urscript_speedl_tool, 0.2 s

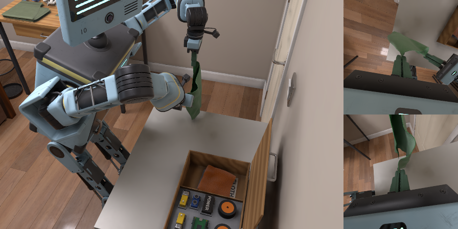R 37 890 1023, 23 71 66, 95 -1 -33, 2. L 82 786 1157, -2 100 -9, -21 -9 -97, 2. Base. Camera 1096, -1 69 73, 100 2 0

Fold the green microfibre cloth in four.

speedl(in_tool([0.006, -0.008, -0.014, 0.02, -0.12, -0.03]), a=5) # right
rq_move(255) # right
speedl(in_tool([-0.006, -0.007, 0.010, 0.01, 0.01, 0.33]), a=5) # left
rq_move(254) # left
set_base([0.000, 0.000, 0.00])
